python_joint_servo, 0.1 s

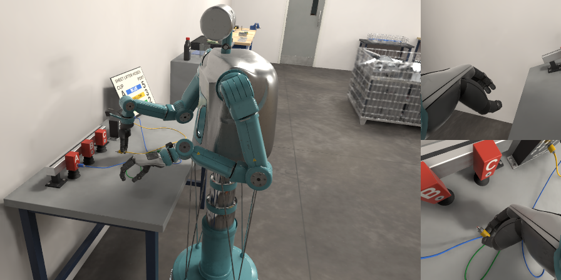R joints 24 12 -19 94 19 -106 113, 459 -171 886, 8 62 -78, 0 -78 -63, 7, tips 15 34 124, 21 58 125, 5 54 125. L joints -21 13 -16 134 -37 -48 57, 400 220 974, 57 -3 -82, -78 -35 -53, 30, tips 15 -24 124, 21 -69 126, 4 -69 125. Torso joints 404. Base. Camera 313 1282 1615, -17 -89 -42, -99 15 6
right.servo_j([0.418, 0.217, -0.326, 1.646, 0.332, -1.842, 1.976])
right.gripper.move(0.007)
right.move_thumb(0.015, 0.034, 0.124)
right.move_index(0.021, 0.058, 0.125)
right.move_middle(0.005, 0.054, 0.125)
left.servo_j([-0.359, 0.227, -0.273, 2.332, -0.644, -0.844, 0.991])
left.gripper.move(0.030)
left.move_thumb(0.015, -0.024, 0.124)
left.move_index(0.021, -0.069, 0.126)
left.move_middle(0.004, -0.069, 0.125)
torso.move(0.404)
base.move(0.000, 0.000, 0.000)

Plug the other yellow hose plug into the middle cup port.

right.servo_j([0.485, 0.175, -0.357, 1.534, 0.421, -1.838, 2.163])
right.gripper.move(0.000)
right.move_thumb(0.017, 0.055, 0.117)
right.move_index(0.020, 0.047, 0.120)
right.move_middle(0.005, 0.046, 0.121)
left.servo_j([-0.359, 0.228, -0.273, 2.333, -0.642, -0.844, 0.991])
left.move_thumb(0.015, -0.024, 0.125)
